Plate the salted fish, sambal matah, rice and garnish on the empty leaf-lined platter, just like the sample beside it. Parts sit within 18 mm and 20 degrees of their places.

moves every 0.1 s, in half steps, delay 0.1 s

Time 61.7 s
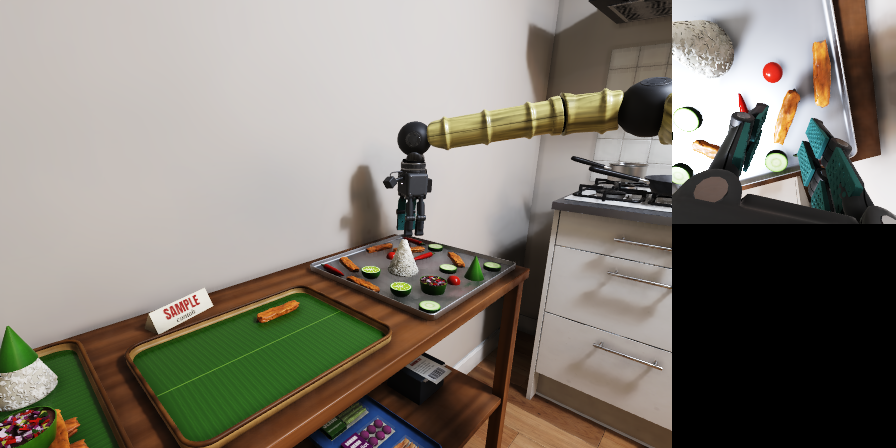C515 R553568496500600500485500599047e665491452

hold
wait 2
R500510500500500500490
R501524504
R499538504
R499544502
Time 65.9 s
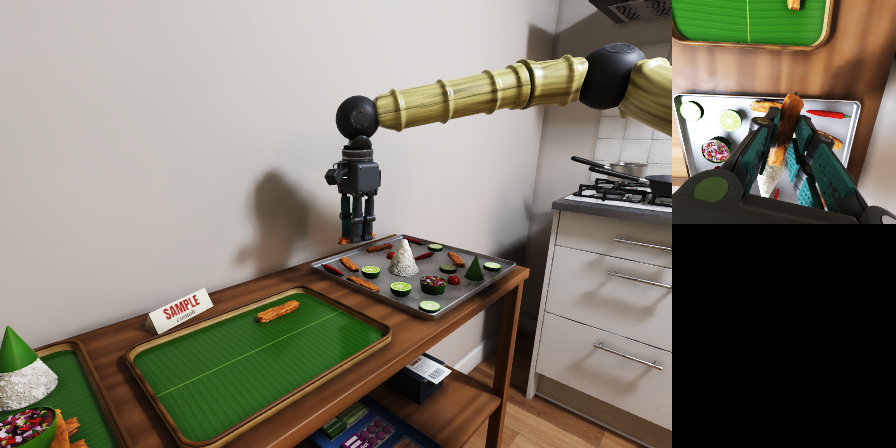C515 R513556441501600500449500586020e631478441

R427514398500482500500e421500466
R429522401500482500500e421506464
R431532406499482502500e422508462
R440542416499486502500e429516467
R450552430500490500500e438522472
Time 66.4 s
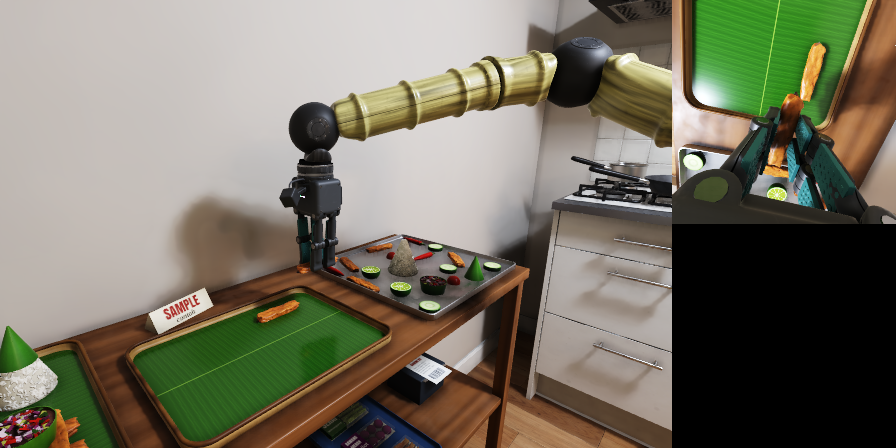C515 R493561414501600500435500576020e609478431

R463558453500494500500e452526481
R478560471499496502500e467526491
R490554486e483526500
R498544495
R499530497
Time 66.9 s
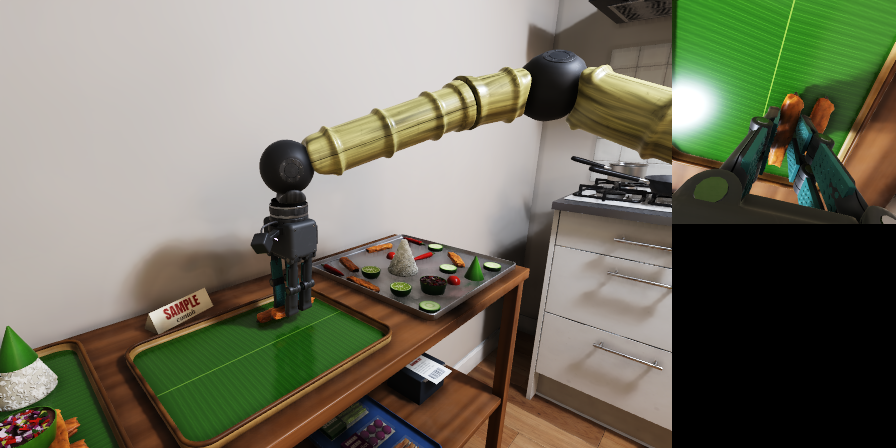C515 R484576402500600500431500573020e597484426

R501520498
hold
hold
hold
R500500500500500500509
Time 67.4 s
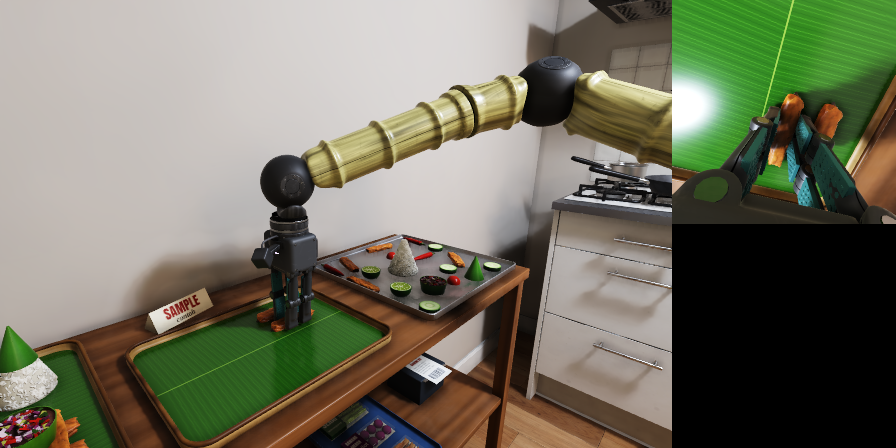C515 R484581402500600500431500573020e596486426

hold
hold
R500500500
R500498500
R500484500
R502466501
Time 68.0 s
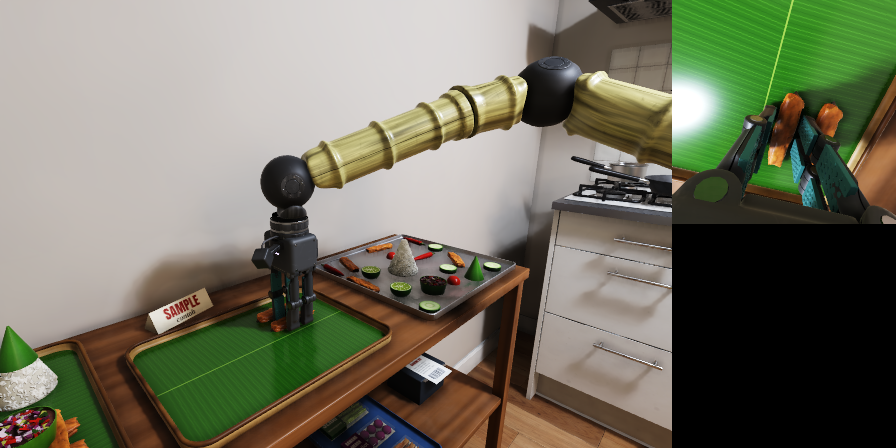C515 R484581402500600500431500573030e597486427

R511438506e522476503
R526420517500498500518e537468511
R546416537500494500500e560466523
R568426553500488500500e579470534
R582446562499484497500e591482542
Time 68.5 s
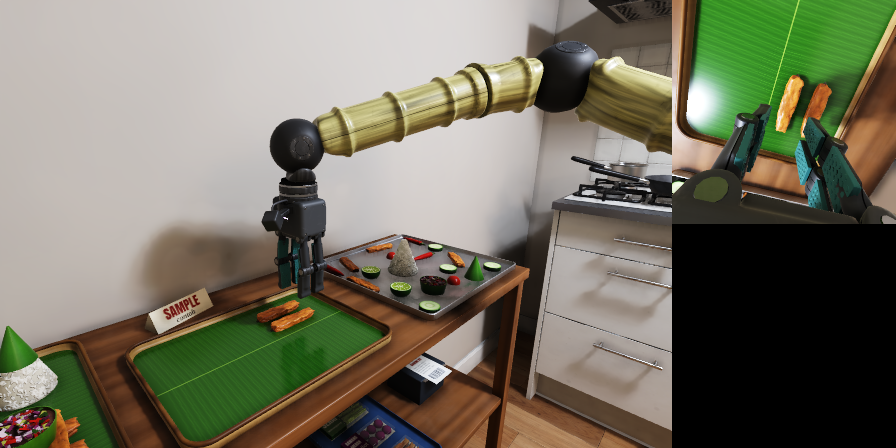C515 R490565406500600501430499571048e605479429

R588460569499480497500e595492544
R590472571501478498500e599502545
R591480572500476500500e601508544
R595486573501476498500e603512540
R595492573501476498500e599518537
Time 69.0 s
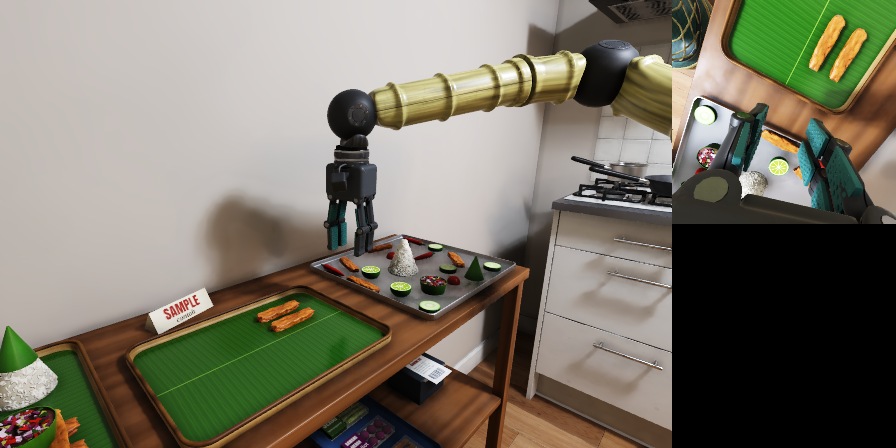C515 R513554424499600500418499557048e631477440

R595496573501476498500e599524532
R595498573499476497500e598528530
R593502575499476497500e597532525
R593502575501478498500e596534521
R593506573501478498500e593538518
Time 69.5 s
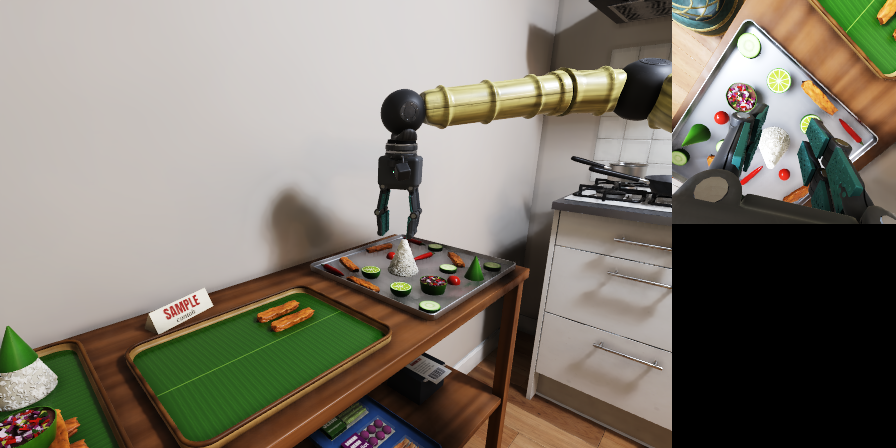C515 R538553445500600500407500537048e659484449

R593506573501476498500e590540514
R593512573501476498500e590542510
R591518572501476498500e587546507
R590522571500476500500e581550505
R584530568501478498500e575552503
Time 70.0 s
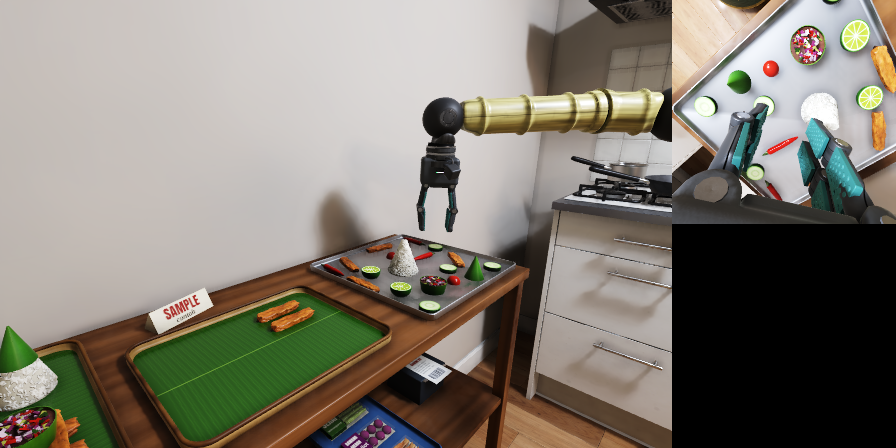C515 R564556464500600500401500516048e684496453

R570542554501482498500e557544501
R550546539501484498500e542536500
R527538520503488499500
R510526508503494499500
R500514500
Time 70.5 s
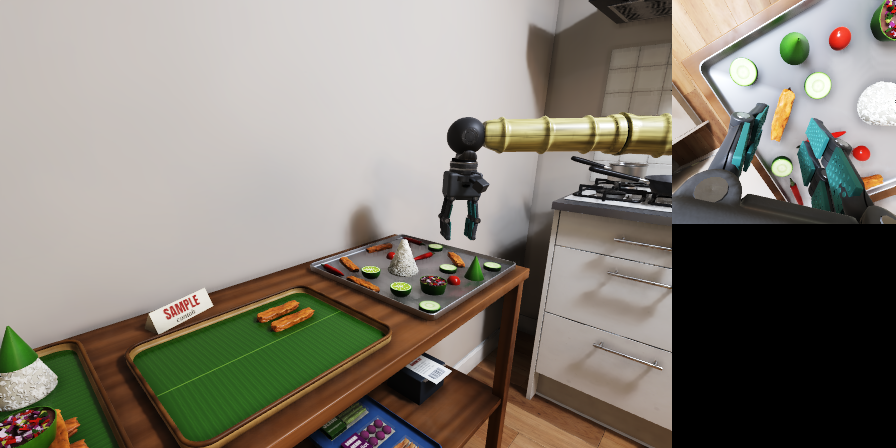C515 R580566477500600500400500500048e698507453

R499504497500500500500
hold
hold
R500512500500500500490
R498526499
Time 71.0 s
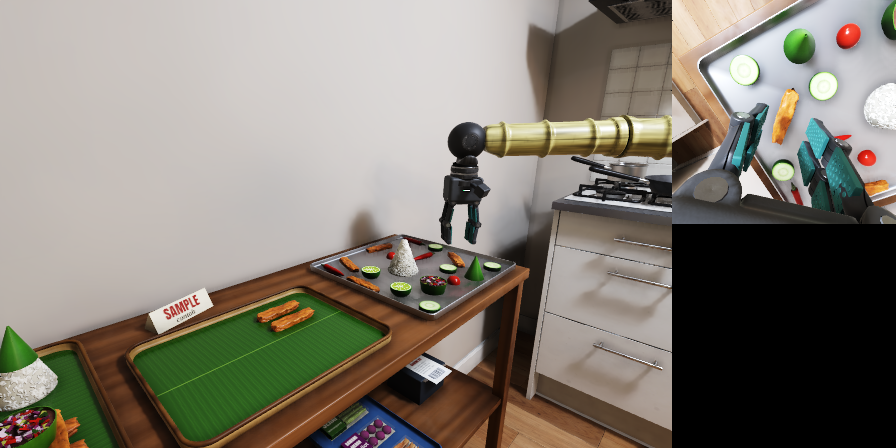C515 R581568477500600500400500499048e698507453

R500538500
R500542500
R501540498
R499532497
R499520497
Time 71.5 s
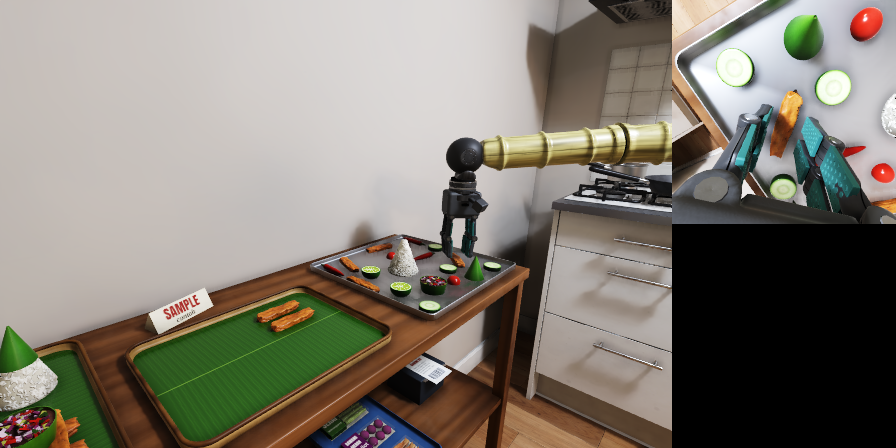C515 R581578478500600500400500499038e698509453

R501510498
R501504498
hold
R499500497500500500481
hold
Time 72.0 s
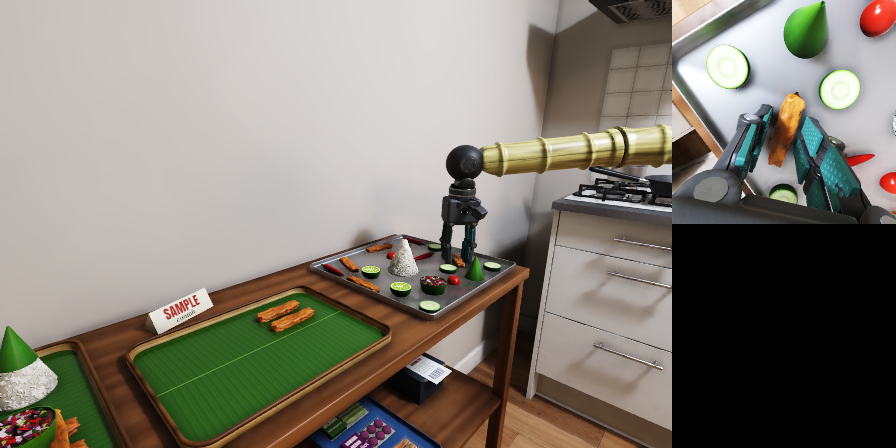C515 R581581478500600500400500499038e698510453

hold
hold
R500496500
R500490500
R499480497
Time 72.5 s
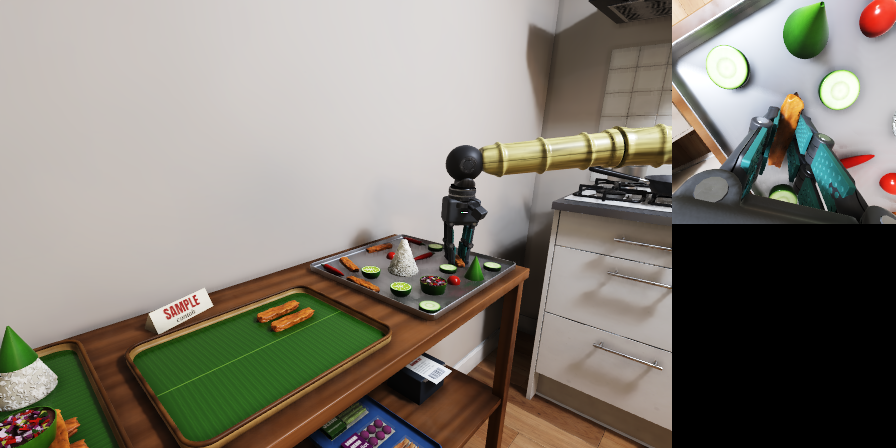C515 R581581478500600500400500499020e698510453

R499466497
R501456498
R501460498
R501472498
R498484499
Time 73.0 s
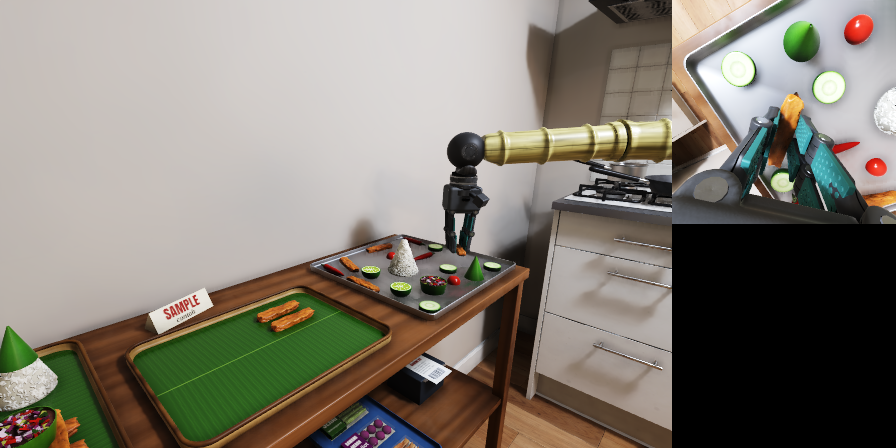C515 R581573477500600500400500499020e698508453

hold
hold
hold
R497484497500498500500e500502500
R489468490500494500500e494494500
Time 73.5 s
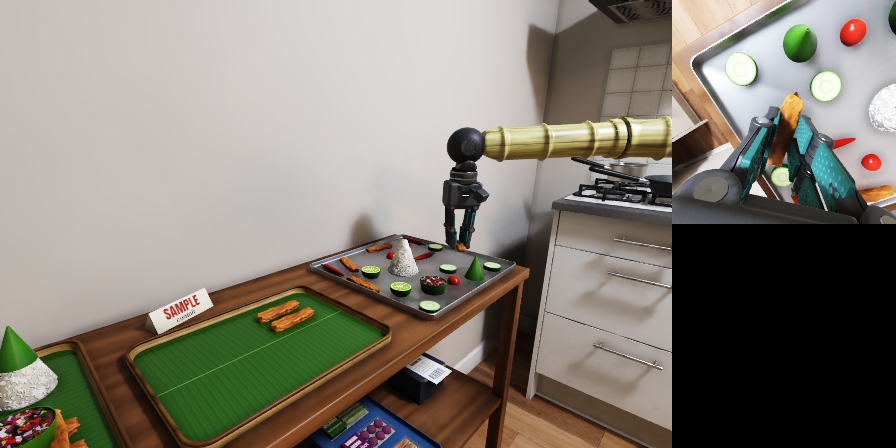C515 R580571478500600500400500499020e698507453

R463454472500490500500e472476501
R436448452500486500500
R414454436503480499500
R404466429503478499500
R399476425500476500500e408458498
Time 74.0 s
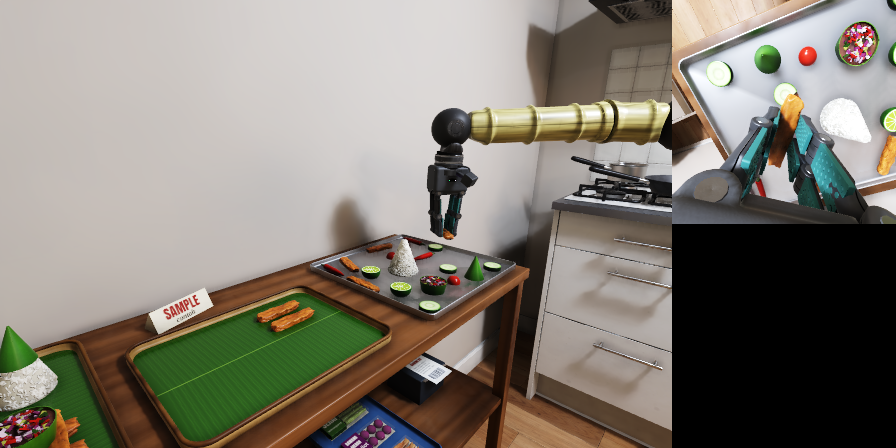C515 R563559465501600501401501483020e682496453

R399484427500476500500e406466495
R400492429499476502500e403470492
R400496429499478502500e401470487
R399496427499478502500e398472482
R399498425500476500500e397478479
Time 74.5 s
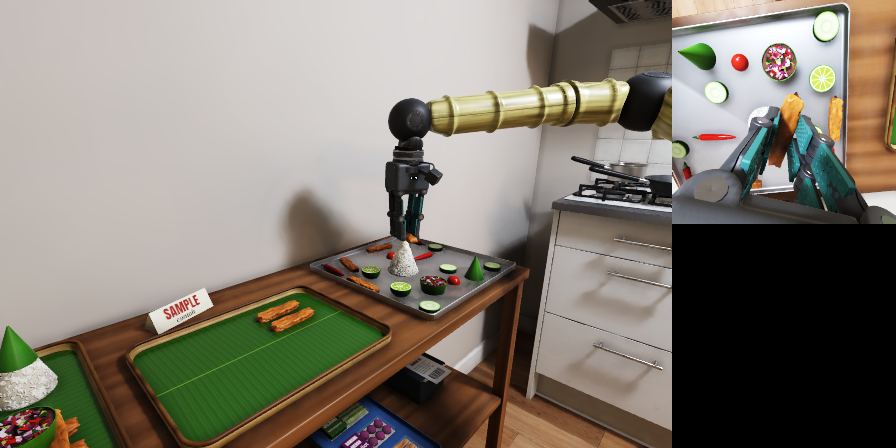C515 R538557448500600500406500465020e661488451

R399500427500476500500e396484476
R399504427499476502500e395488472
R399508427499476502500e397494468
R400510427499476502500e395500466
R402516430500478500500e397504462
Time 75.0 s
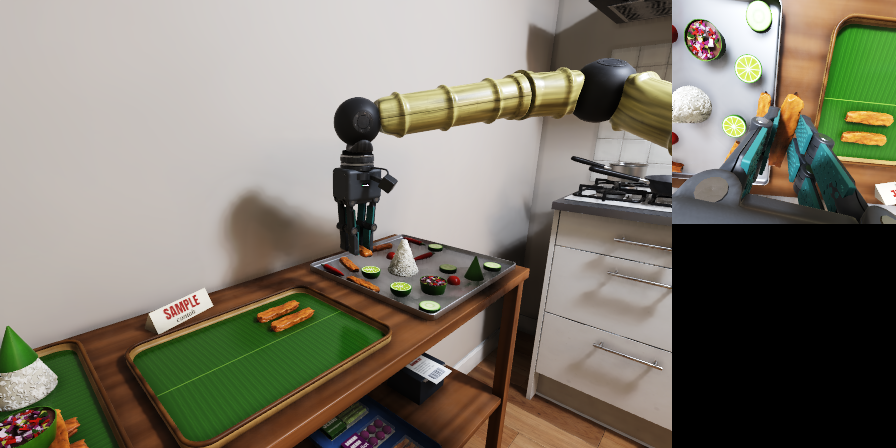C515 R511558428501600500417501445020e632484444

R403524432501480503500e399510461
R413534440501482503500e411516463
R427540449499486502500e425522467
R445548462499492502500e443524476
R464554475e460526486
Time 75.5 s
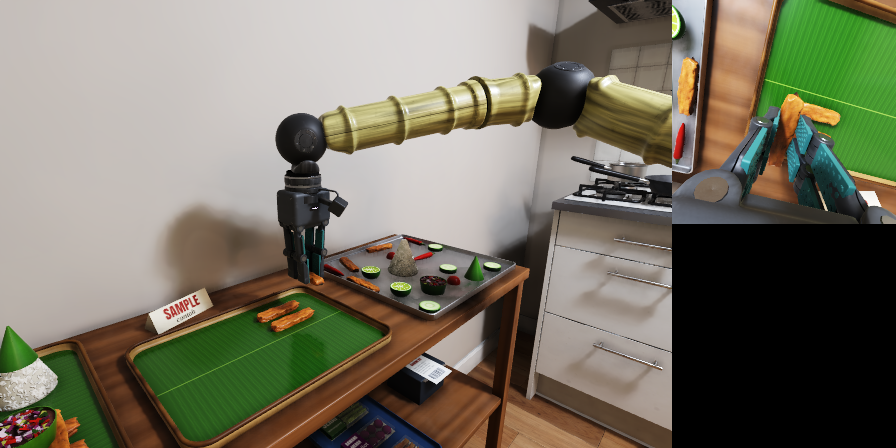C515 R488566412501600500427500432020e606487433

R482550490e478524497
R494542498e489518500
R497528501e497514503
R500518500
R502508501
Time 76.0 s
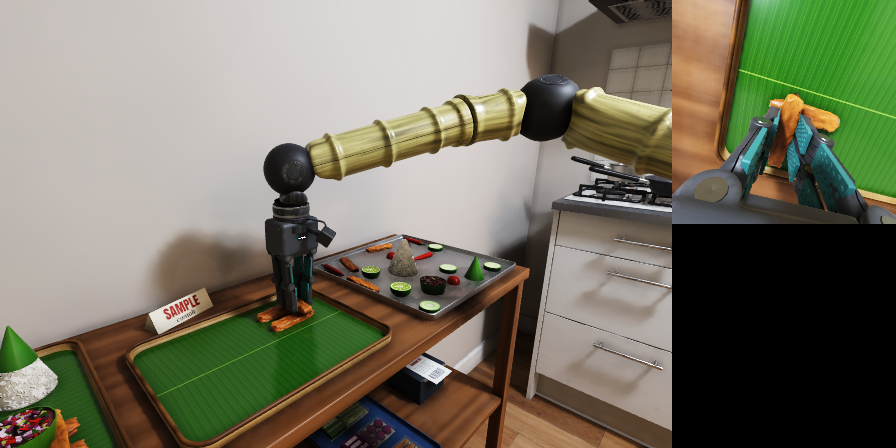C515 R484577409500600500427500431020e600493432

hold
R501498498
hold
R499500497500500500513
R500500500
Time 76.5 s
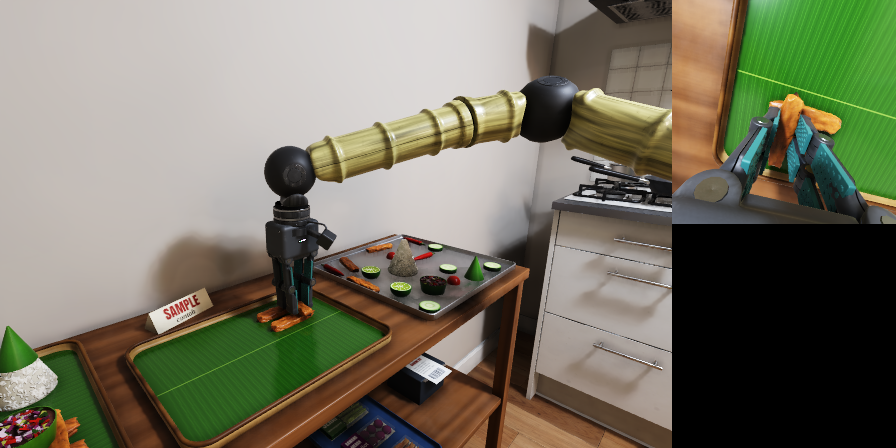C515 R484578409500600500427500431020e600493432

hold
hold
R501496498
R501482498
R502466505
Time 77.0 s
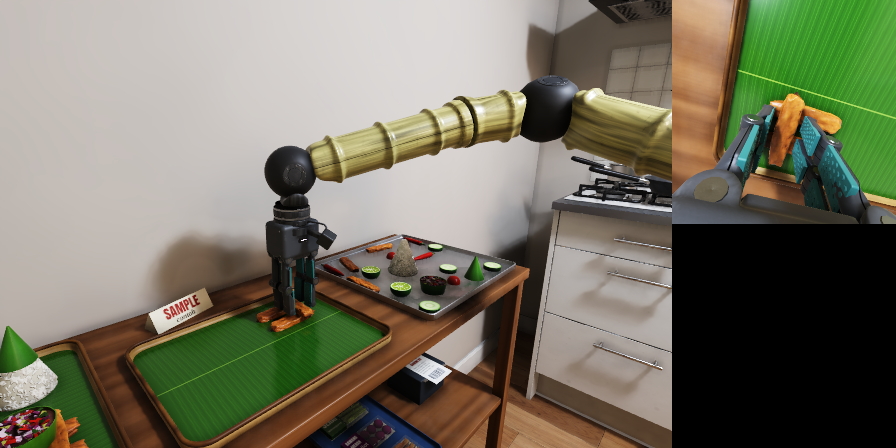C515 R485578409500600500427500431034e600493432

R517452531500502500500
R535448563500506500514e545482522
R549458591500512500500e560492534
R556478606500518500500e565502538
R557492611501522498500e568504534
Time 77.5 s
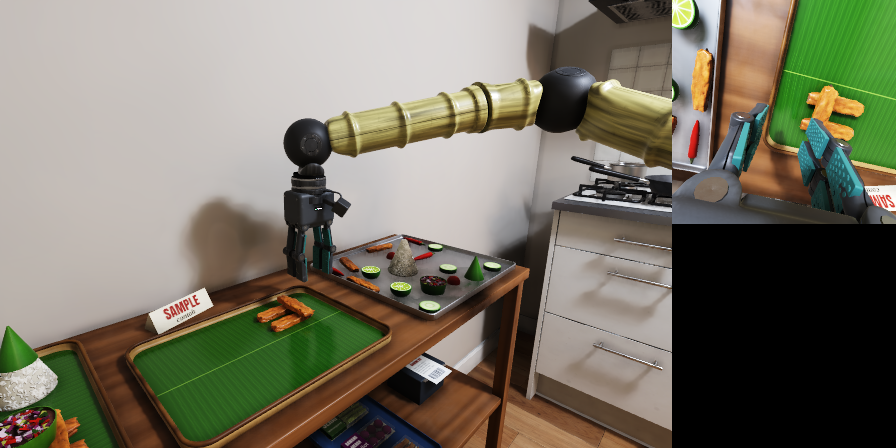C515 R493566424500600500423500436048e609489436

R559496611501524498500e565506531
R559498611500524500500e560508529
R557500609500522500500e557510526
R551504596500522500500e548508521
R541506578503522499500e535510516
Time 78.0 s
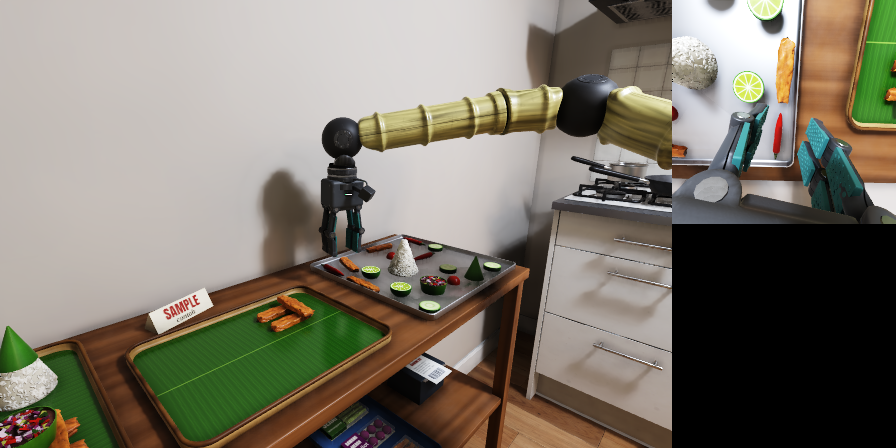C515 R508566454500600499411500454048e626491444

R527506552503518499500
R515508529500512500500
R506506513
hold
hold
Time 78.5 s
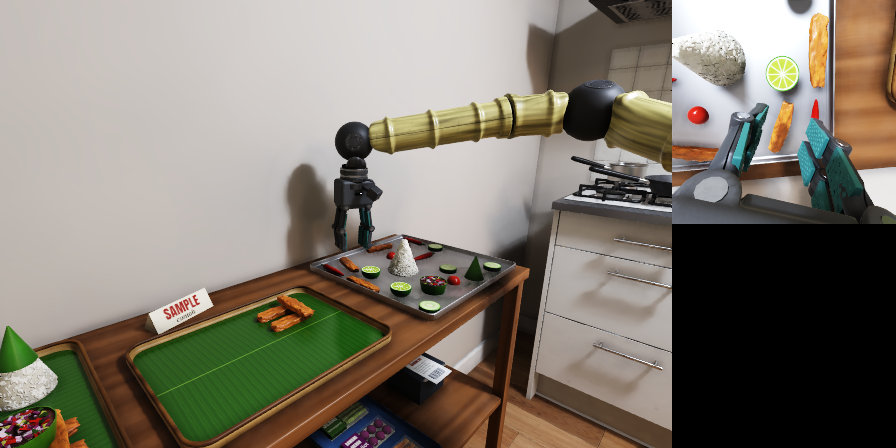C515 R514568465500600500406500465048e632493447

hold
R498512499503498499488
R498526499503496499500
R498538499
R500542500
R501538498
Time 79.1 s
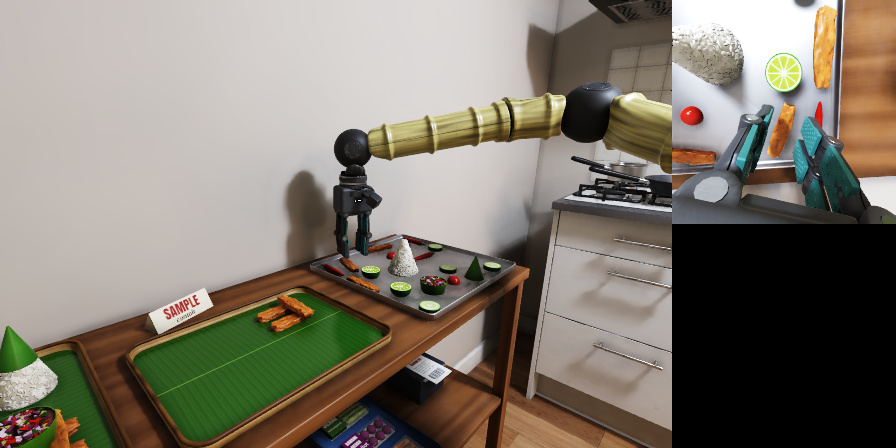C515 R513573465501600501407501463036e631494447

R501530498
R499520497e501516504
R499514497e501516504
Re502504501
hold
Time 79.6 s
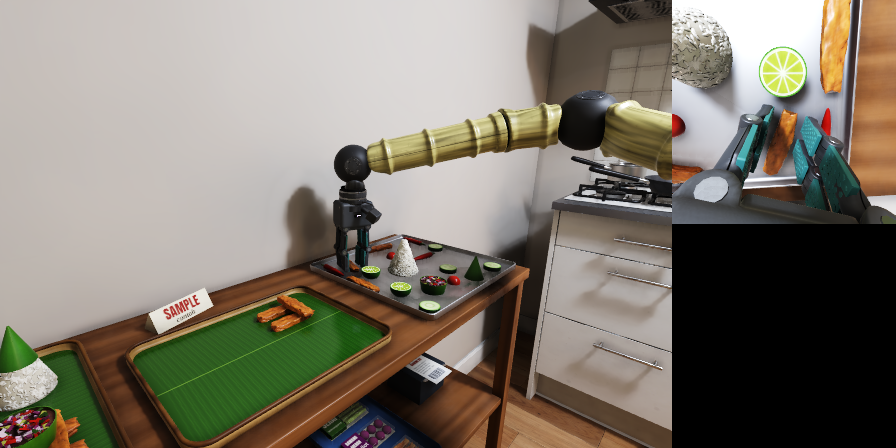C515 R513581465500600501407501463036e630498448

R501496498
R501498498500500500483
hold
hold
hold
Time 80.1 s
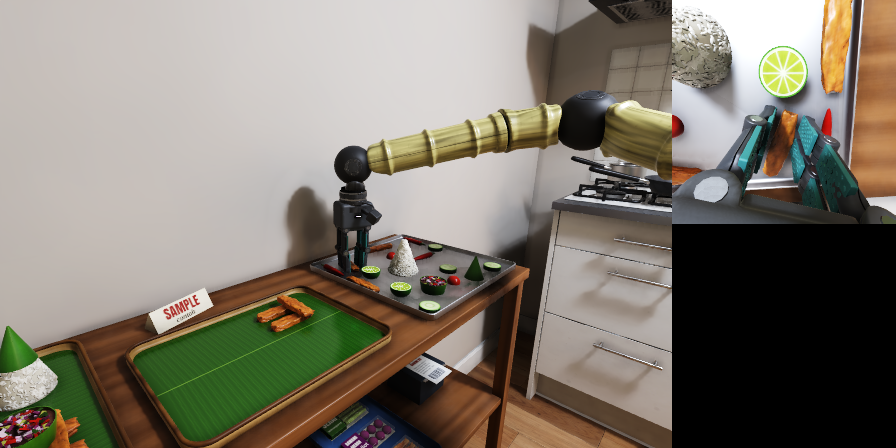C515 R513581465500600501407501463021e630498448

R500496500
R500490500
R501482498
R499466497
R499456497
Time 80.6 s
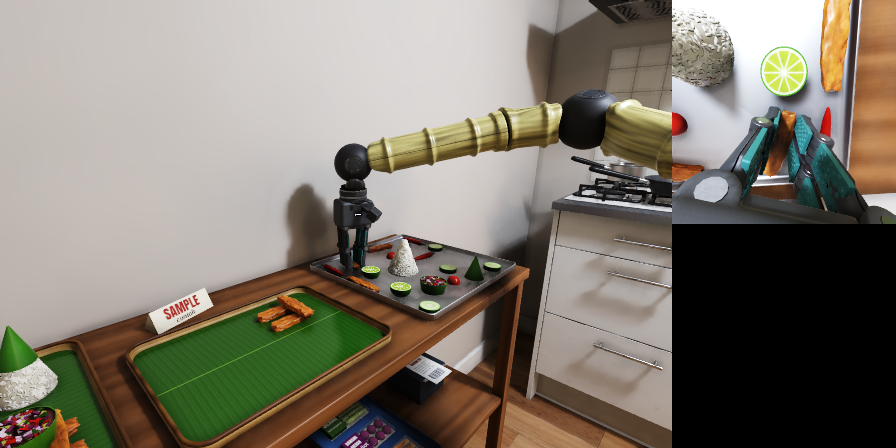C515 R514579465500600501407501463020e631497448

R501460498
R501472498
R500486500
hold
hold
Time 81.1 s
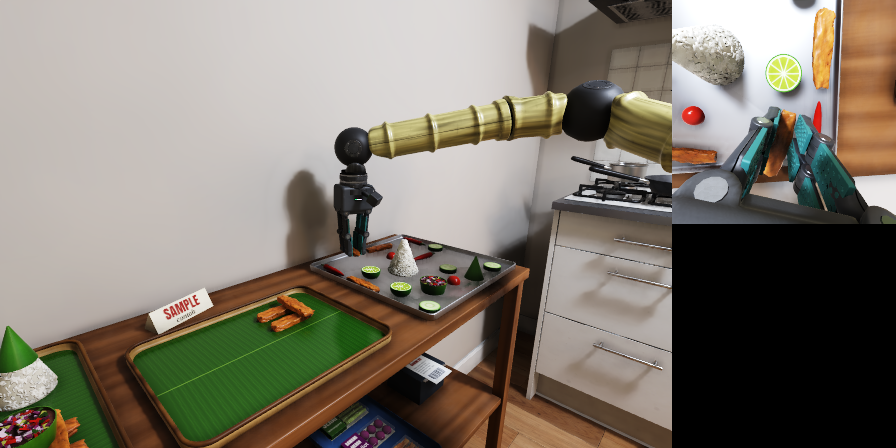C515 R514571465500600501407500463020e631493447

hold
R496486492500506500500
R490474486500516500500e495494496
R481468470500532500500
R472472459500548500500
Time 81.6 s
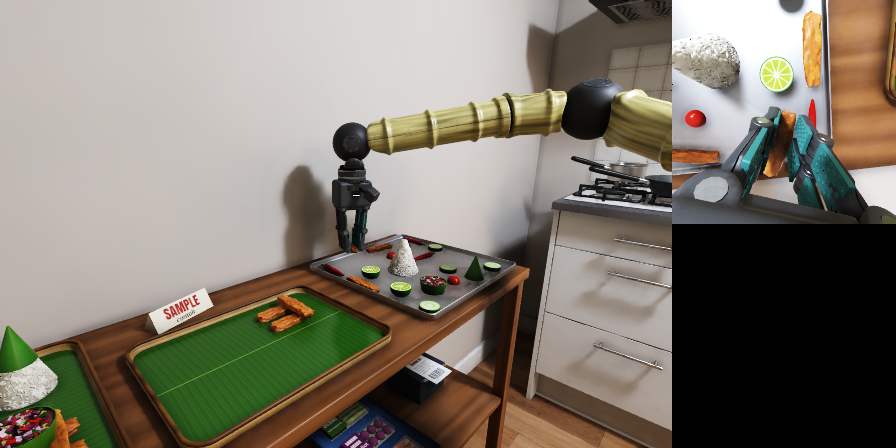C515 R512568463500600501404500471020e631493446

R467478450500562500500
R467484448500574500500e469476479
R467490448499580502500e469480481
R467494450499580502500e467478478
R465494448500580500500e464478475
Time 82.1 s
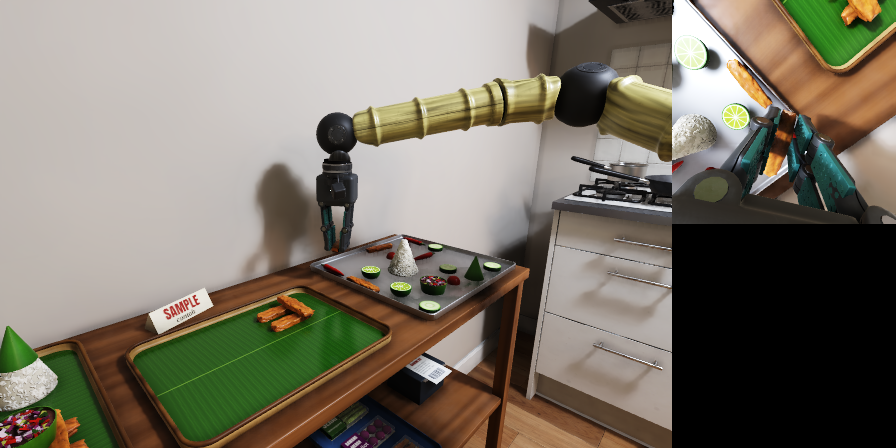C515 R503563450500600500406500534020e623486441

R464494445500580500500
R465496448500582500500
R465498448499582502500
R465498448499580502500e462478468
R465498448500580500500e462482468
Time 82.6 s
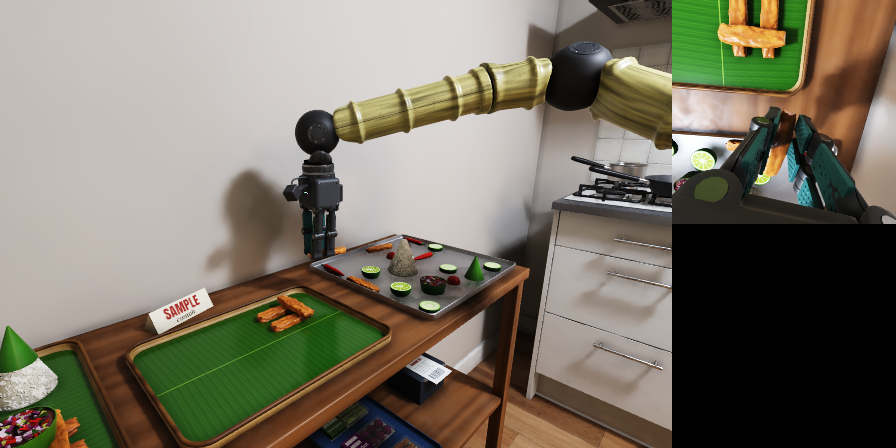C515 R494563436500600500454500589020e613479433

R465502450500582500500e459480465
R465502450500582500500e461476461
R467504448500580500500e461478461
R465504448499580502500e461480459
R465508448499576502500e460480456
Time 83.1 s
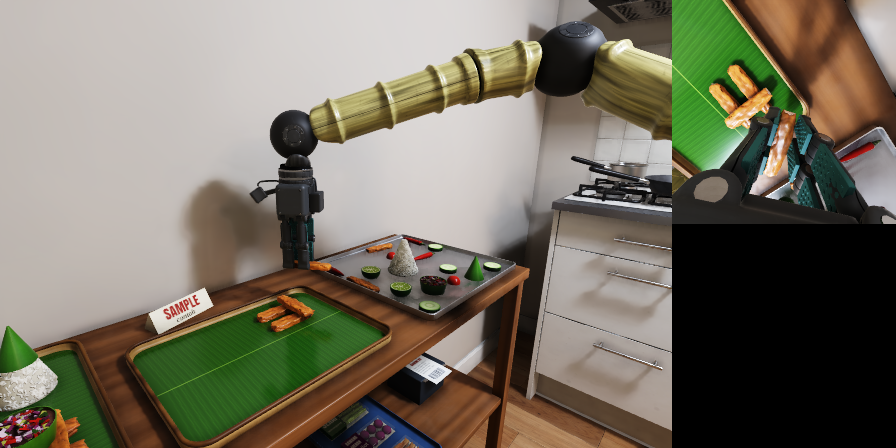C515 R484563422501600500527500596020e602473423

R465510448500568500500e460486456
R467516450500554500500e461492461
R469522455502540501500e462500468
R473532461500522500500
R478540467500508500500
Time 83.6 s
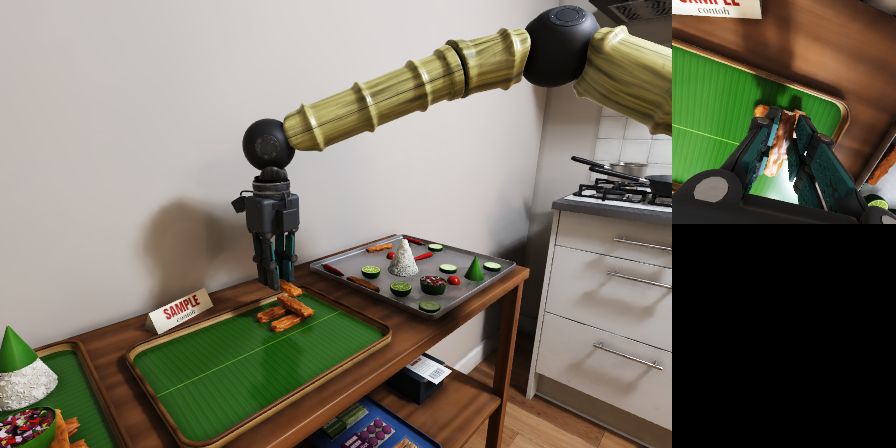C515 R475568409500600501571499570020e591471413

R488542481499502502500
R496536492
R500526500
R500516500
hold
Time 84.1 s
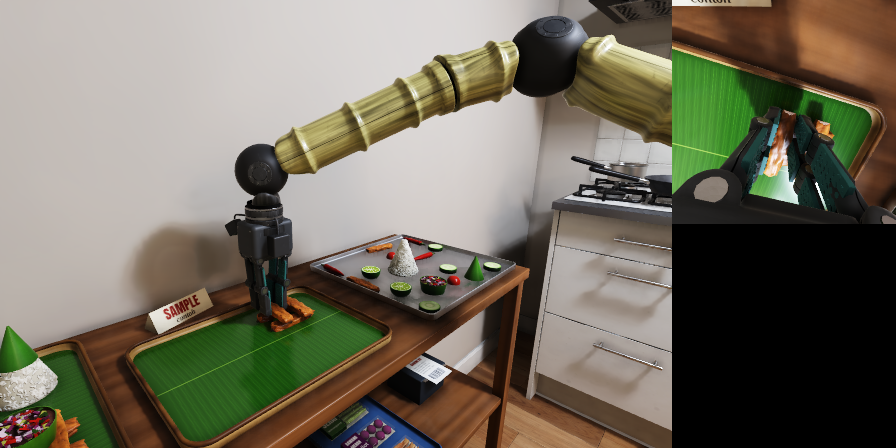C515 R473577406500600500572500569020e586474410

R501500498
hold
R500500500
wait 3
R502500501
hold
R500500500
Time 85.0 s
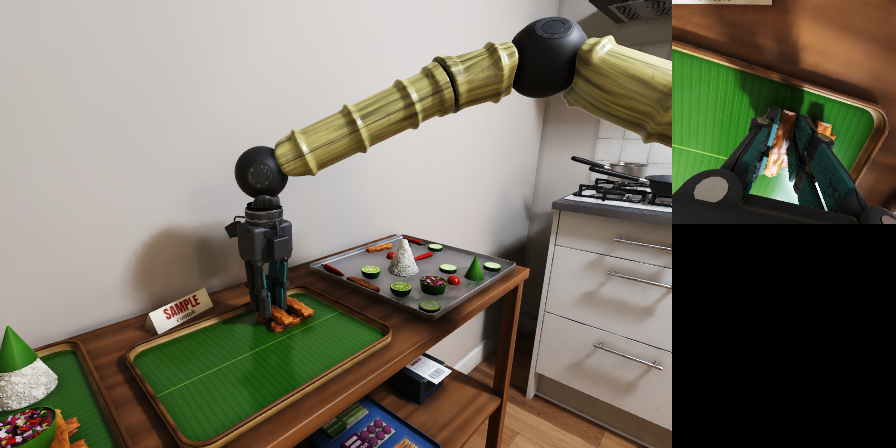C515 R473578406500600500572500569020e585475411

hold
hold
R500500500500500500509
hold
hold
hold
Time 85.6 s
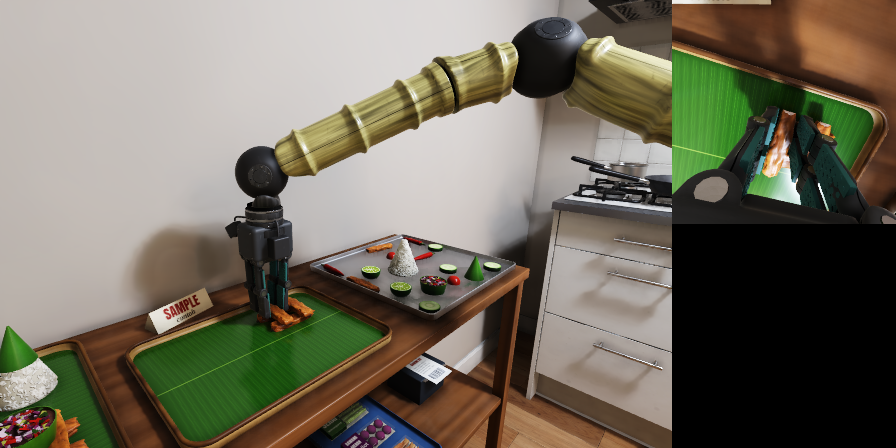C515 R473578406500600500572500569029e585475411

R500492500
R500478500
R512462515500502500500e518486508
R529452544501506498500e537482521
R546458573500516500518e552478533
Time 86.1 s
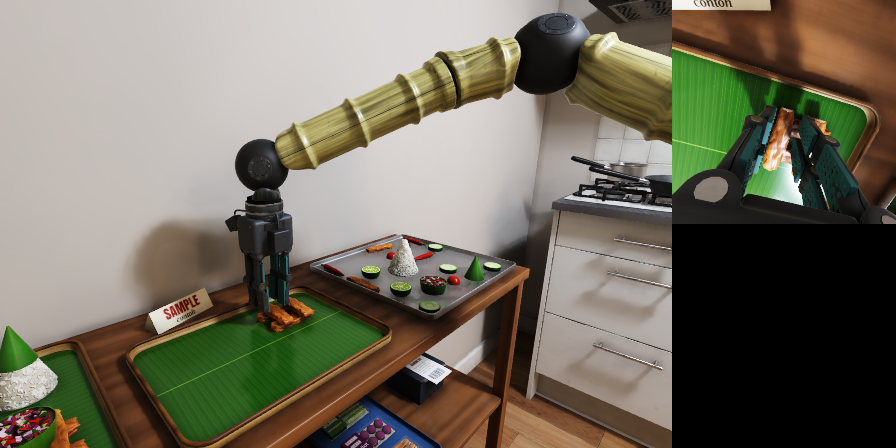C515 R474574407500600500573500569029e587473411

R559470592500528500500e561478538
R565482599500540500500e562480536
R564488601500550500500e558484533
R564492601500558500500e555486530
R566494601500560500500e552488527
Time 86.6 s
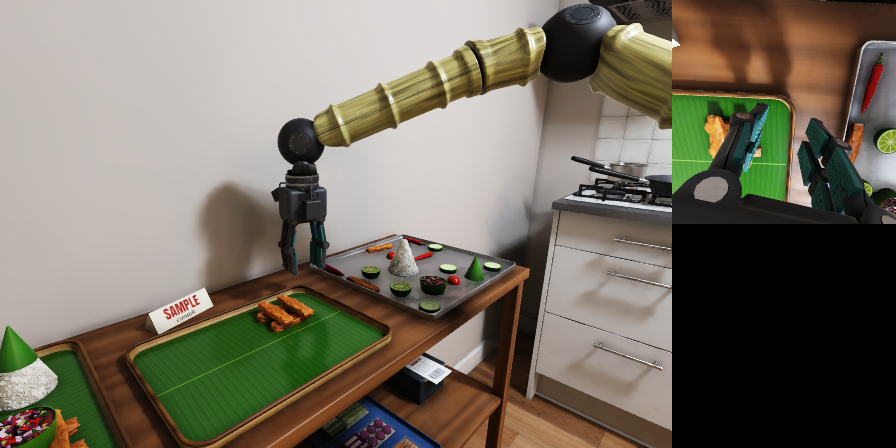C515 R489566431500600500590500545047e603468420

R566496603501560498500e548492525
R564496603501560498500e545494522
R564498603500560500500e541496521
R564500601500560500500e540498520
R564500601502560501500e538500519
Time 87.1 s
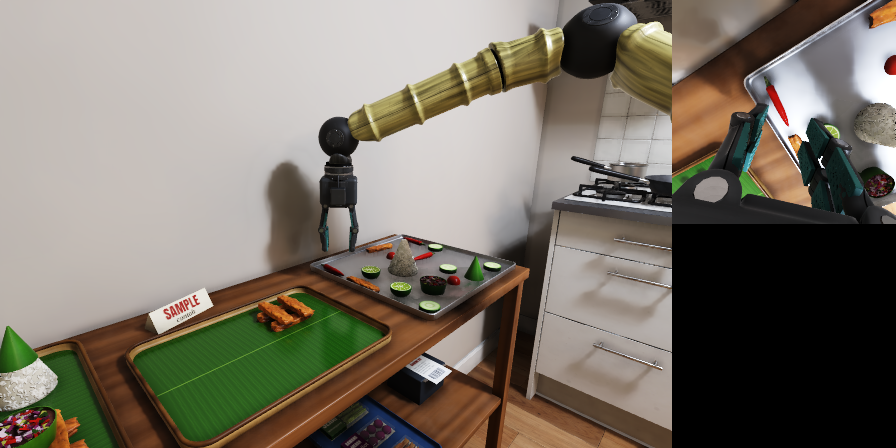C515 R507566459500600500599500490047e616466427

R564500601503558499500e534504518
R564500601501558498500e529510519
R564500601500560500500
R559504592500556500500
R551504577502550501500
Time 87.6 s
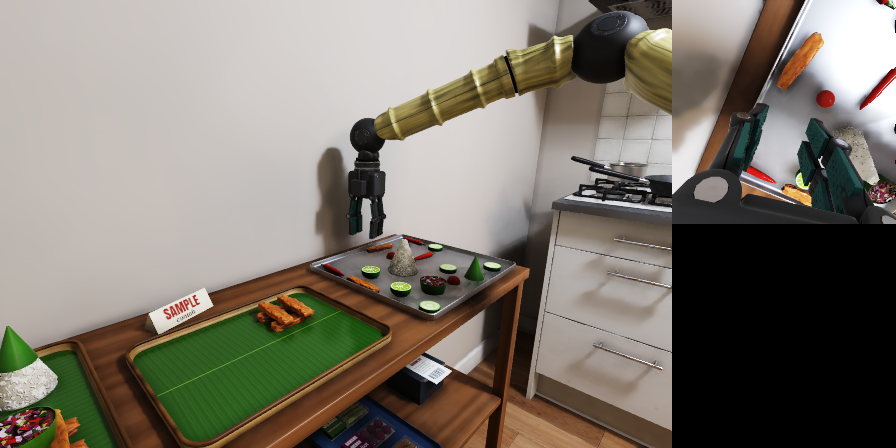C515 R524566486500600500579500438047e625467433

R537506557503540499500e509510510
R524506536503528499500
R511506518500514500500
hold
R501498498
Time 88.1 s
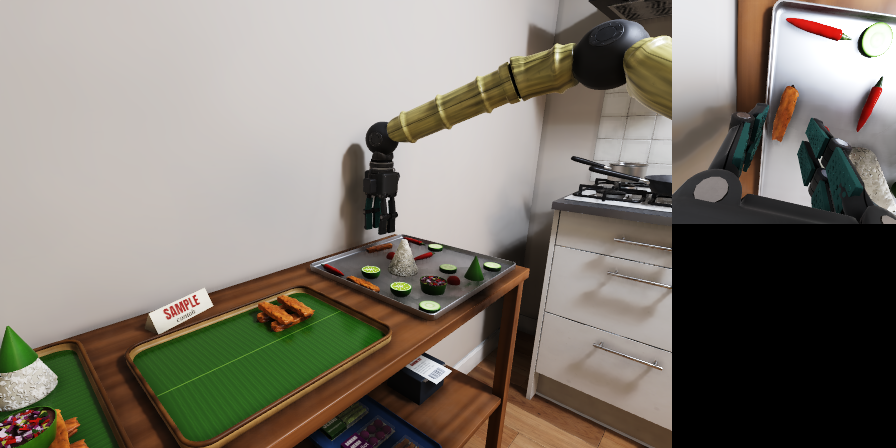C515 R533568501500600500555500416047e627470435

hold
R501498498
hold
R502498501501500498484
R509498505
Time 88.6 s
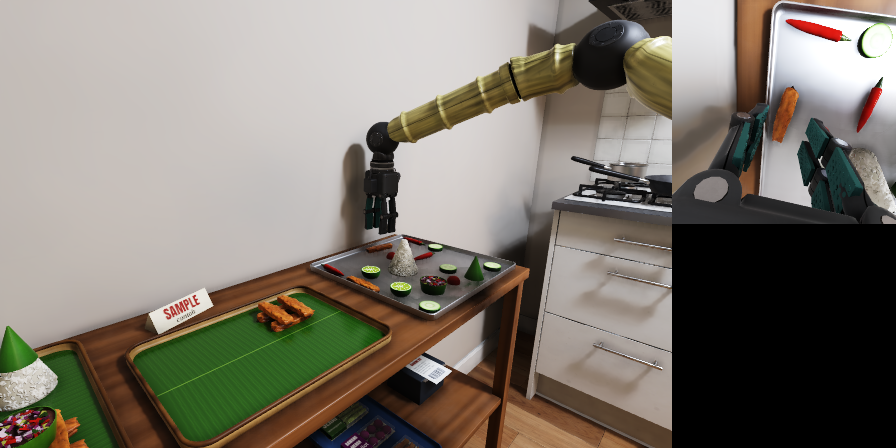C515 R534568501500600500555500416047e628470435

R520502509
R527516514
R529530514
R518542510
R508542503
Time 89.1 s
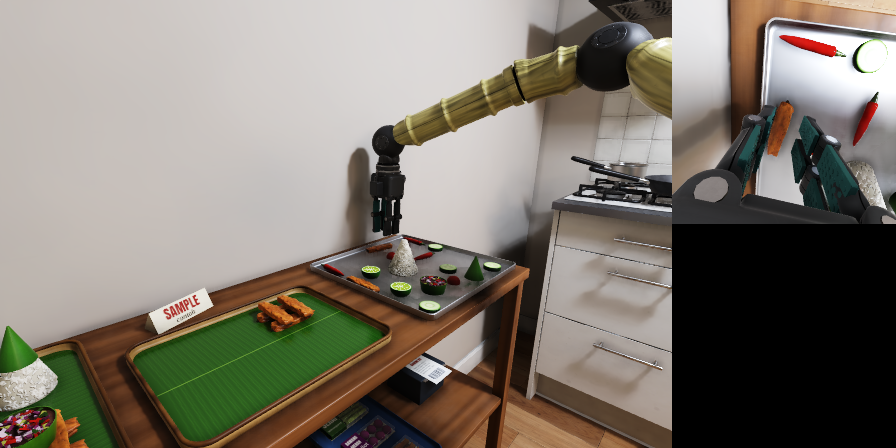C515 R539571504501600500555500416031e630471437

R501536498e501518509
R499526497
R501518498
R499510497
R499502497
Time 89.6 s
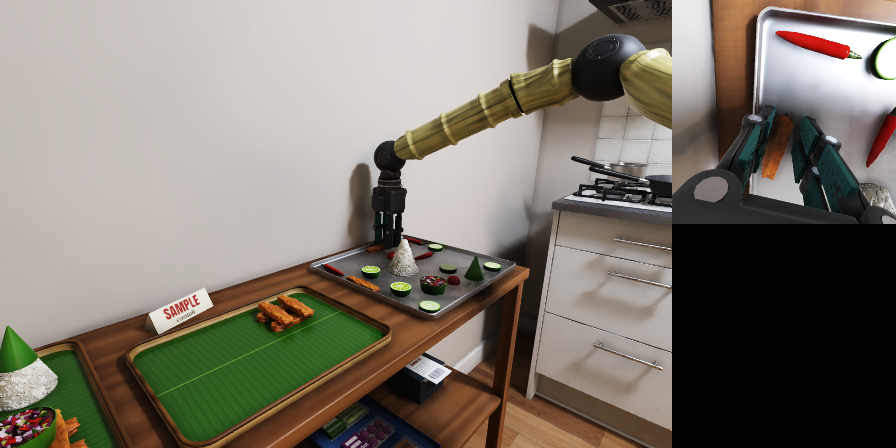C515 R540580504501600500555500416031e630475439

hold
R500498500500498500487
hold
hold
hold
